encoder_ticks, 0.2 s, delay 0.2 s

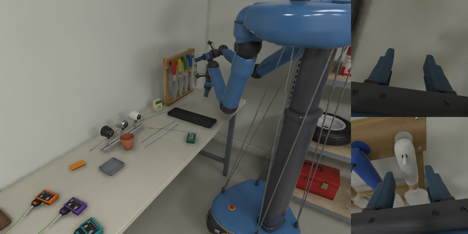R joints -8 41 71 22 -50 158, 829 -45 296, 81 40 -43, 44 -90 0, 52. L joints -17 12 110 0 -103 -119, 536 74 143, 32 -10 -94, 64 -71 29, 52. Torso joints 697. Base. Camera -664 994 779, 76 -42 -49, -49 -87 -1
1955,2511,2855,2293,1476,3842,52,1850,2189,3301,2048,877,690,52,697,0,0,2048

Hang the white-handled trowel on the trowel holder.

1975,2439,3032,2249,1271,3887,52,1851,2190,3300,2048,878,690,52,697,0,0,2048
